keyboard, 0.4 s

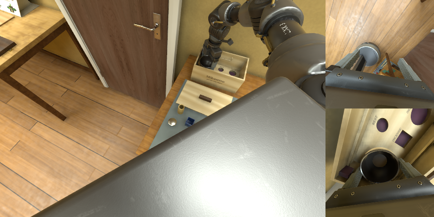R 264 652 654, 0 100 0, 33 0 -94, 99. L -502 422 64, 0 100 0, 5 0 100, 110. Base. Head -30 62. Camera 739, 0 88 47, 100 0 0

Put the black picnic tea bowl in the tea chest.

R> d6 f3 s2 x10
